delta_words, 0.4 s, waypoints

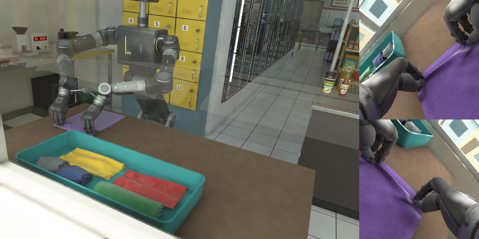R -562 644 1389, -1 100 -3, -17 -3 -99, 0, tips 14 39 124, 21 54 126, 5 52 125, -13 47 122, -27 49 109. L -406 644 1326, -1 100 -2, 51 2 86, 0, tips 16 -38 125, 22 -52 126, 5 -51 125, -12 -47 122, -28 -49 110. Base. Camera 1463, 3 38 92, 100 -9 0

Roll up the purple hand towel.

R left 1 up 26 away 5 cw 2 tipleft 1t506536481i499478489m500490495r500500500l500500500 L up 27 away 3 tipnear 1 cw 2t504461479i497523489m500511494r500500500l500500500 B500500500
